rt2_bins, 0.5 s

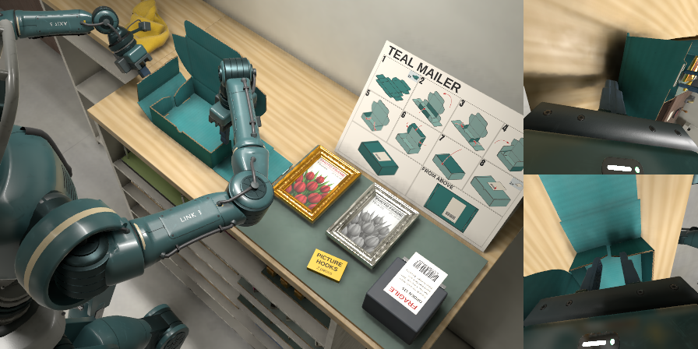R 531 -69 70, -5 9 -99, -100 2 5, 33. L 529 213 44, 11 -56 -82, -9 -83 55, 0. Base. Camera -59 -721 1124, 42 40 -81, 67 -74 -1

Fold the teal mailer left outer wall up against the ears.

0 128 128 128 128 128 128 177 124 103 146 90 126 123 186 128 128 128
